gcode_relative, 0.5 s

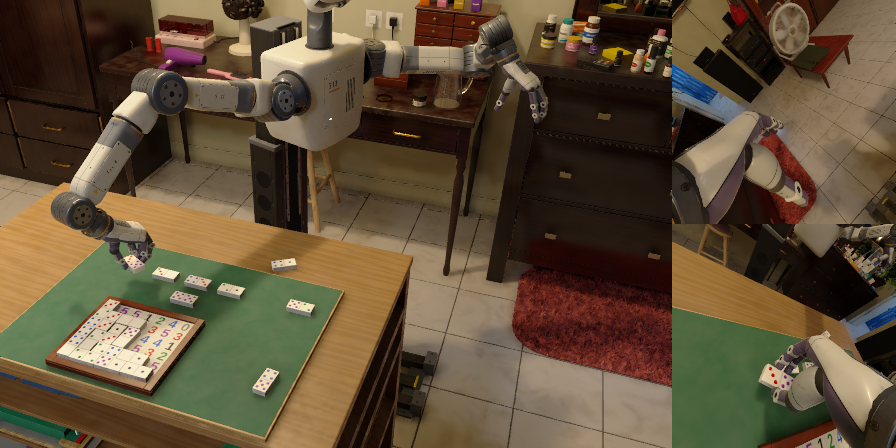R 39 -696 895, 0 4 -100, 20 98 4, 24, tips 15 26 124, 24 64 126, 6 66 125, -10 41 57, -21 41 52. L 569 215 1110, 0 0 -100, -100 0 0, 96, tips 15 12 123, 21 -106 124, 4 -106 125, -13 -107 122, -28 -104 102. Base. Camera 1151 -1399 1814, -50 67 -55, 80 60 2

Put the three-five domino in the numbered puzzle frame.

T1 G91 G1 X75.5 Y-49.9 Z2.9 A-0.1 B0.4 C-56.8 S9.5
T1 M100 (ring) 0.4 1.7 -0.8
